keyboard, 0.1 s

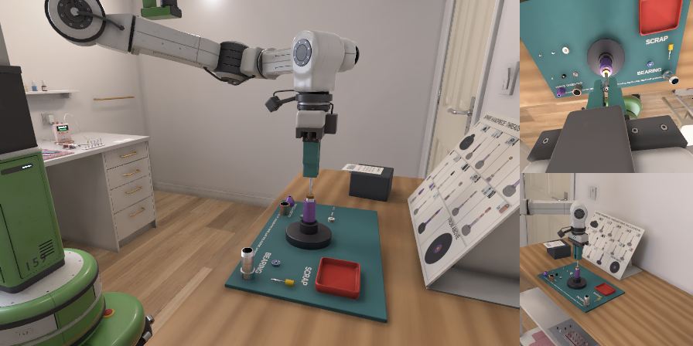R 104 176 589, 1 100 -1, -32 0 -95, 11. Base. Camera 340, 0 29 96, 100 0 0

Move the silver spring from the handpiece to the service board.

> r7 x2
